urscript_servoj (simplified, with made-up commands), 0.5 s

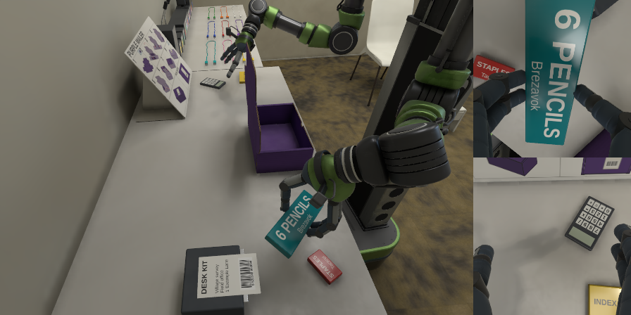R joints 29 -4 112 51 -94 58, 524 -323 116, 61 -2 -79, -2 -100 2, 126, tips 0 -76 145, 12 74 147, -12 74 147. L joints 44 3 109 54 -93 97, 481 439 124, 34 0 -94, 65 -72 24, 49, tips 0 32 145, 12 -35 146, -12 -35 146. Torso joints 708. Base. Camera 638 719 571, -9 -73 -68, -99 16 -3
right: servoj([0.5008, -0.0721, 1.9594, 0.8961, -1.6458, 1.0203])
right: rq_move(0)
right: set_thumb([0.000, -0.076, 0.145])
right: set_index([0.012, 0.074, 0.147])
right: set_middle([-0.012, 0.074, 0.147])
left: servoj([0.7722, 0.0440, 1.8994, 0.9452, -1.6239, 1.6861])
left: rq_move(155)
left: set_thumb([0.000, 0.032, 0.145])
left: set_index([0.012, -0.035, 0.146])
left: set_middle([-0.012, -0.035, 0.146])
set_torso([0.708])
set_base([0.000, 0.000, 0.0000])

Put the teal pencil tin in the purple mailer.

right: servoj([0.4993, -0.0720, 1.9590, 0.8956, -1.6446, 1.0208])
right: rq_move(1)
right: set_thumb([0.000, -0.075, 0.145])
left: servoj([0.7716, 0.0457, 1.8973, 0.9439, -1.6236, 1.6863])
left: rq_move(185)
left: set_thumb([0.000, 0.013, 0.140])
left: set_index([0.012, -0.019, 0.143])
left: set_middle([-0.012, -0.018, 0.143])
set_base([-0.010, -0.055, 0.1695])
